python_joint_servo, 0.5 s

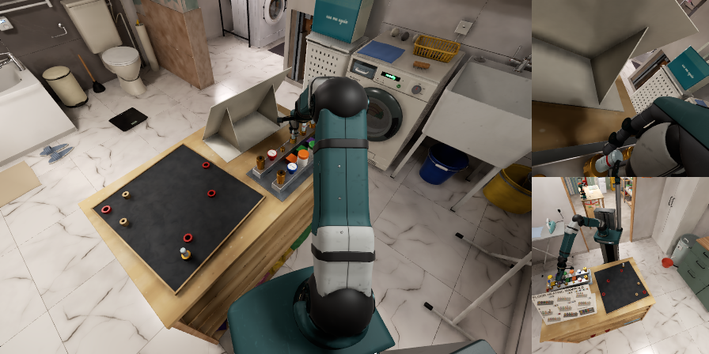R joints 19 47 84 11 0, 707 -204 105, 0 0 -100, 95 -32 0, 0, tips 6 36 125, 26 52 125, 7 44 69. Torso joints 713. Base. Head -18 52. Camera 11 149 778, 59 -19 -79, -31 -95 0
arm.servo_j([0.327, 0.822, 1.474, 0.197, 0.003])
arm.gripper.move(0.000)
arm.move_thumb(0.006, 0.036, 0.125)
arm.move_index(0.026, 0.052, 0.125)
arm.move_middle(0.007, 0.044, 0.069)
torso.move(0.713)
base.move(0.000, 0.000, 0.000)
head.move(-0.317, 0.904)

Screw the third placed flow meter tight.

arm.move_thumb(0.021, 0.050, 0.119)
arm.move_index(0.020, 0.041, 0.120)
arm.move_middle(0.007, 0.044, 0.068)
